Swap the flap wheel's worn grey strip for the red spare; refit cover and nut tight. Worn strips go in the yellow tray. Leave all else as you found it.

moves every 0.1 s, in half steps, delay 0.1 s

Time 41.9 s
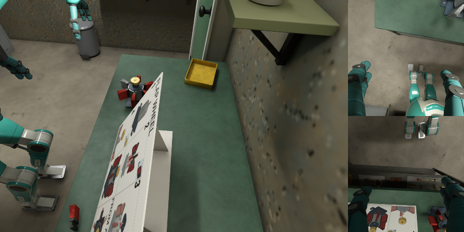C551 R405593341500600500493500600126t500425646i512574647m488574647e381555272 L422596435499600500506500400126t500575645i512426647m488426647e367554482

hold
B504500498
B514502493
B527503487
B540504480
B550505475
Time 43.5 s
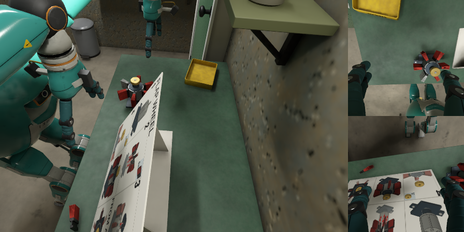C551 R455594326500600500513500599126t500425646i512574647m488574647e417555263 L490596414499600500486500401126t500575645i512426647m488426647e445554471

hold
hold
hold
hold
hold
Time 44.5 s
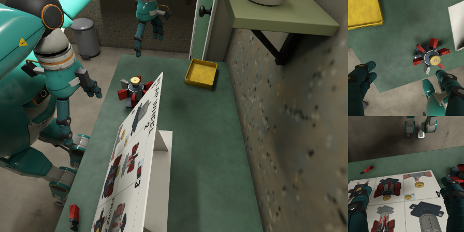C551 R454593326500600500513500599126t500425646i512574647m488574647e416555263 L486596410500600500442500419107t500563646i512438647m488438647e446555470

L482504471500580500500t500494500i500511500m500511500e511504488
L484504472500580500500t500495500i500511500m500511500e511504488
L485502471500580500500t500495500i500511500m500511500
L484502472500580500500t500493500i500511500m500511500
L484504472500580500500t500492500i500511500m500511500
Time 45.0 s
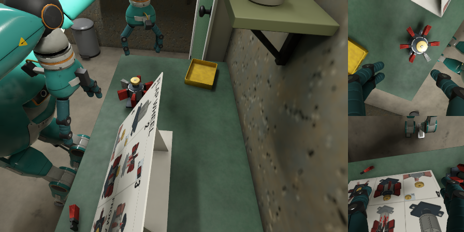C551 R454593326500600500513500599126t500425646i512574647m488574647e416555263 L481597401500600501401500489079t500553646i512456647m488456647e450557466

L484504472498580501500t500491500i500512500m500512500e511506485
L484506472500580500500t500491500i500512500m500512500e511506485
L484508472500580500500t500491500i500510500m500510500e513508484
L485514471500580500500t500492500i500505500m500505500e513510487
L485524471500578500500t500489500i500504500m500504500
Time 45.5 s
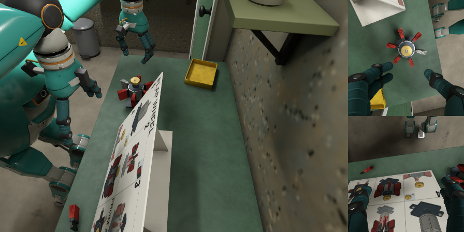C551 R454593326500600500513500599126t500425646i512574647m488574647e416555263 L477600394500600500420500561053t500540646i512470647m488470647e453559462

L485532474500572500500t500489500
L489542483500552500500t500492498i500508498m500508498
L494544492500530500500t500497500i500501500m500501500
L498526497t500498500i500499500m500499500
L499508498498504501500
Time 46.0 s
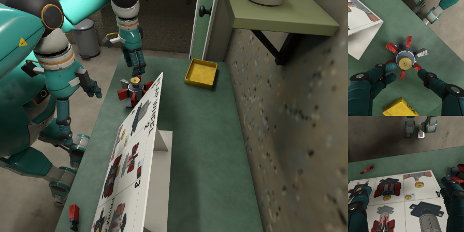C551 R454593326500600500513500599126t500425646i512574647m488574647e416555263 L475609390500600500445500584040t500531646i512473647m488473647e457564461

hold
hold
L501516502500510500500
L502534503502520499500e503512508
L502538503500520500500e503512508
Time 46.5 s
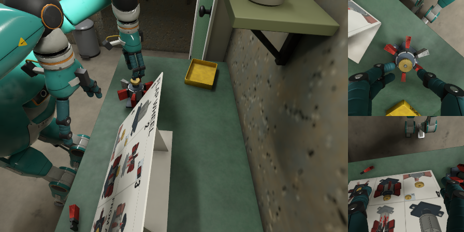C551 R454593326500600500513500599126t500425646i512574647m488574647e416555263 L475612390500600500452500588041t500530646i512472647m488472647e457566461

L499534503500516500500
L498532501
L500528500
L500518500
hold
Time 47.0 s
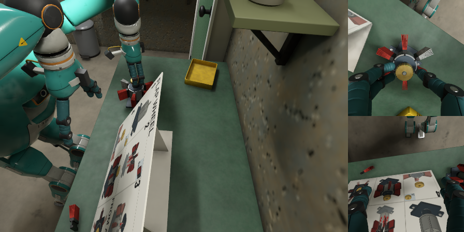C551 R454593326500600500513500599126t500425646i512574647m488574647e416554263 L475620391500600500459500591041t500530646i512472647m488472647e458569463

hold
Lt500495500i500504500m500504500
Lt500491500i500508500m500508500
Lt500491498i500507499m500507499
Lt500497500i500503500m500503500
Lt500495499i500504499m500504499
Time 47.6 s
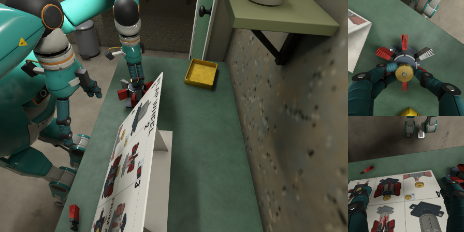C551 R454593326500600500513500599126t500425646i512574647m488574647e416554263 L475620391500600500459500591028t500522645i512477647m488477647e458569463

Lt500483494i500514496m500514496
Lt500471486i500523491m500523491
Lt500469483i500525489m500526489
Lt500470484i500524490
Lt500471485m500525490
Li500523491
hold
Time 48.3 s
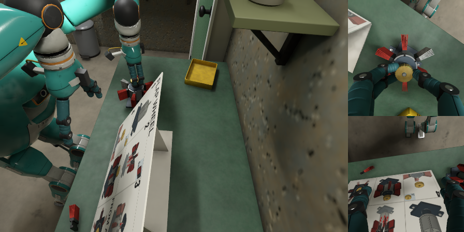C551 R454593326500600500513500599126t500425646i512574647m488574647e416554263 L475620391500600500459500591024t500519644i512479646m488478646e458569463

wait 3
L500496500
hold
hold
L500496500500454500500
L499496498500410500500t500472486e493484500
L499496498500394500500
L499496498500392500500e492480498
L500496500498390501500
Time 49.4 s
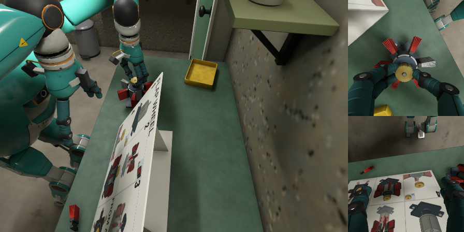C551 R454593326500600500513500599126t500425646i512574647m488574647e416555263 L474620390500600500408500540024t500519644i512479646m488478646e457566462

L500496500498390501500e490480500
L500496500500392500500
L501496502500392500500
L501496502500390500500e491480497
L501496502500390500500
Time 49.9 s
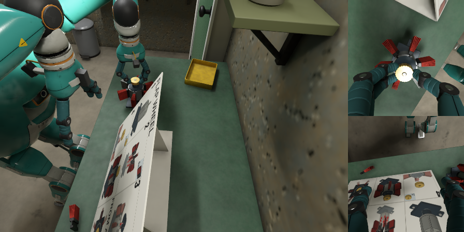C551 R454593326500600500513500599126t500425646i512574647m488574647e416555263 L474620390500600500418500442024t500520645i512479646m488479646e455561462

L501496502500392500500m500523491
L501496504498392501500t500472486e489478498
L501496504500390500500i500522491
L501496504500390500500
L499496503500392500500e488480496
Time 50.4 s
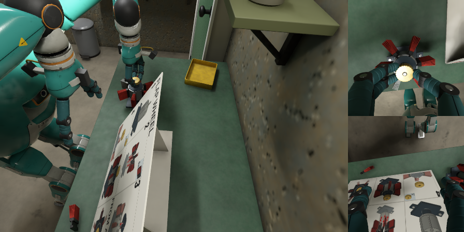C551 R454593326500600500513500599126t500425646i512574647m488574647e416554263 L475620390501600500497500400024t500520645i512480646m488479646e452557461

L499496503498392501500
L498496504498392501500t500473487i500521492m500522492e496494501
L498496504500392500500
L498496504501392502500e498498501
L498496504498390501500
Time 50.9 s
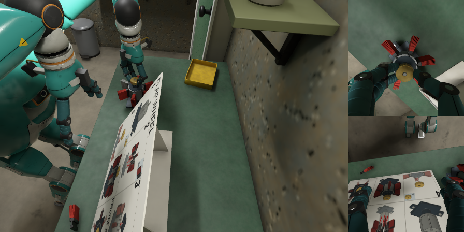C551 R454593326500600500513500599126t500425646i512574647m488574647e416555263 L475620390501600500583500445024t500520645i512480646m488479646e451554460

L498496504498390501500e496498505
L497496502500392500500e502504503
L497496502501392502500
L497496502498392501500e499502503
L497496502500392500500
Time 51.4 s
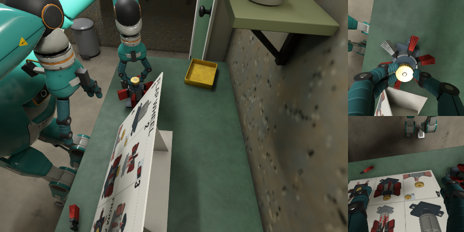C551 R454593326500600500513500599126t500425646i512574647m488574647e416555263 L475620391500600500590500543024t500520645i512480646m488478646e451554461

L497496502500392500500t500480492i500515495m500517494
L497496499500390500500t500493498i500505499m500506499
L498498501500398500500t500501500i500499500m500499500
L498498501500438500500t500502500i500498500m500498500
L500498500500478500500t500503499i500497499m500497499
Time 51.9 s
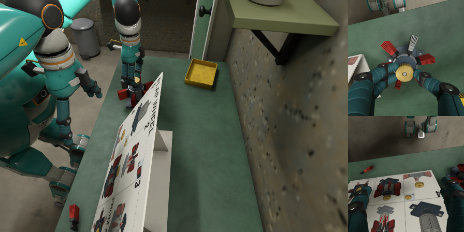C551 R454593326500600500513500599126t500425646i512574647m488574647e416555263 L475620391500600500515500599029t500522645i512477647m488476647e449551460

Lt500503499i500497499m500497499
hold
Lm500499500
Lt500502501i500499501
L498502501t500502501
hold
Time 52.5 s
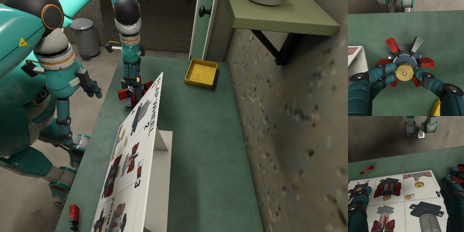C551 R454593326500600500513500599126t500425646i512574647m488574647e416555263 L475619391500600500513500599035t500526645i512474646m488474646e449551460

hold
hold
L500500500500544500500
L502500499500588500500e508514504
L502502499500604500500
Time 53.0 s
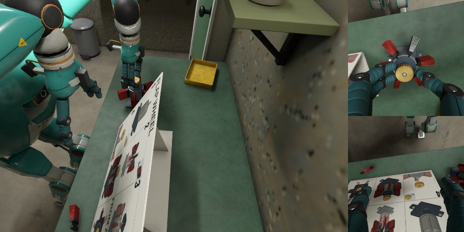C551 R454593326500600500513500599126t500425646i512574647m488574647e416555263 L475620391500600500544500590036t500527645i512474647m488474646e450553460

L502500499500606500500
L500500500500606500500
L502500499502606499500e508514502
L501500497502606499500
L498500497500606500500
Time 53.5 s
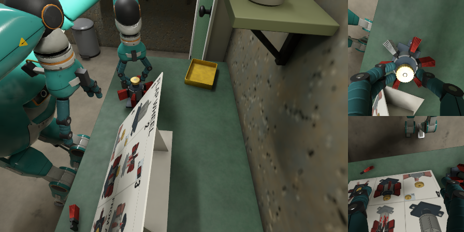C551 R454593326500600500513500599126t500425646i512574647m488574647e416555263 L475620390500600500599500511036t500527645i512474647m488474646e453558461

L499502498500608500500e509516503
L500500500500606500500
L499500498500606500500
L499502498502606499500
L499500498502608499500e506512501
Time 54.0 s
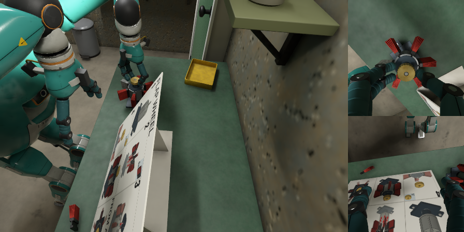C551 R454593326500600500513500599126t500425646i512574647m488574647e416554263 L475620390500600500563500422036t500527645i512474647m488474646e456563462

L499500498500606500500
L497500499500606500500
L498500501500606500500
L500500500500606500500e506512501
L500500500500606500500
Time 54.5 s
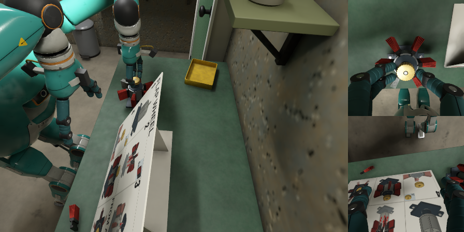C551 R454593326500600500513500599126t500425646i512574647m488574647e416554263 L475620390500600500469500405036t500527645i512474647m488474646e457567462

L498500501500608500500
L498500501500606500500e504512502
L498500501502606499500
L498500501499606498500
L500500500500606500500
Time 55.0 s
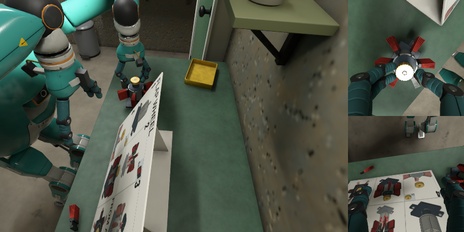C551 R454593326500600500513500599126t500425646i512574647m488574647e416555263 L474620390500600500401500486036t500527645i512474647m488474646e459572462

L501500502500606500500e506516501
L501500502500606500500
L501500502502608499500t500496500i500504500m500503500
L501500502500608500500t500495500i500505500m500504500e504512499
L500500500500598500500t500495500i500505500m500504500
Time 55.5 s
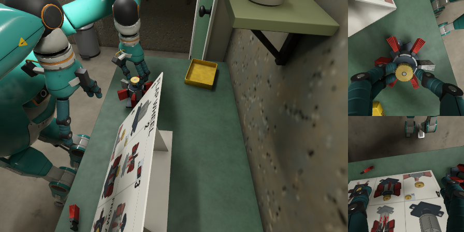C551 R454593326500600500513500599126t500425646i512574647m488574647e416554263 L474620391500600500428500569031t500524645i512476647m488475646e461576462

L500500500500562500500t500495500i500501500m500504500
Lt500498499i500503499m500502500
Lt500488495i500511496m500509497
Lt500478490i500519493m500518494
L498500501500494500500t500473487i500523491m500522491
